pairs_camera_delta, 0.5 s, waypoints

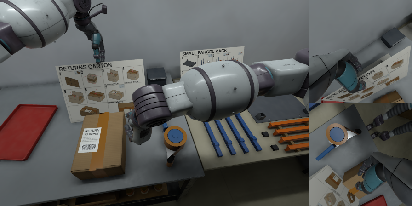R -93 70 588, -53 -19 83, 11 95 30, 22, tips 21 37 153, 30 79 155, 6 79 155. L -267 -211 741, 7 94 32, 12 31 -94, 36, tips 21 -30 153, 30 -86 154, 5 -86 155. Base. Head -8 49. Camera 754, 0 -66 -75

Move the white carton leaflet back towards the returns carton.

R: position x=+0 y=+0 z=+0 grip=-1 thumb thumb_x=+0 thumb_y=+0 thumb_z=+0 index index_x=+0 index_y=+0 index_z=+0 middle middle_x=+0 middle_y=+0 middle_z=+0 | L: position x=+3 y=-12 z=-46 rotation rx=+0.1 ry=+0.0 rz=+0.1 grip=-1 thumb thumb_x=+0 thumb_y=+0 thumb_z=+0 index index_x=+0 index_y=+1 index_z=+0 middle middle_x=+0 middle_y=+0 middle_z=+0 | base forward=+0 left=+0 turn_left=+0.0
